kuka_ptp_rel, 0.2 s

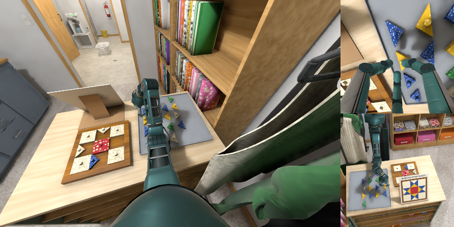R joints -10 50 88 32 -100 152, 612 162 915, 5 10 -99, -58 -81 -11, 24, tips 0 -20 153, 17 10 153, -17 10 153. Torso joints 525. Base. Camera 110 -2 1421, 69 -1 -72, -2 -100 0

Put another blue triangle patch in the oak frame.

PTP_REL {A1 3.22, A2 3.78, A3 -8.10, A4 -6.38, A5 4.27, A6 3.07}
GRIP(23.1)
